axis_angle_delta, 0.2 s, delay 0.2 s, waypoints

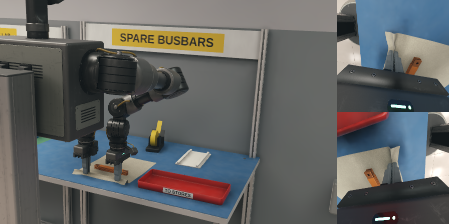R 386 -73 896, 0 0 -100, -100 1 0, 2. L 385 79 896, 0 1 -100, 100 0 0, 2. Base. Camera -820 -798 1514, 89 38 -23, 40 -92 4

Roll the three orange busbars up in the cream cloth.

right position: 4.7 0.0 2.7; rotation: -0.44 0.39 0.81 0.5; gripper: 0.0
left position: 4.8 0.0 2.7; rotation: -0.20 0.93 0.30 0.5; gripper: 0.0
base: 0.0 0.0 0.0
